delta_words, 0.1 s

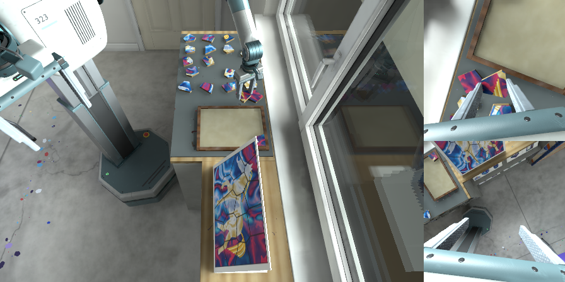R -334 443 301, 0 100 0, -58 0 -81, 128. L 161 929 800, -1 100 0, -87 -1 -50, 60. Base. Camera 1004, 0 87 50, 100 0 0

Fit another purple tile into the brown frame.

R right 0 tipaway 0 L right 23 down 4 near 86 cw 13 close 10 B500500500
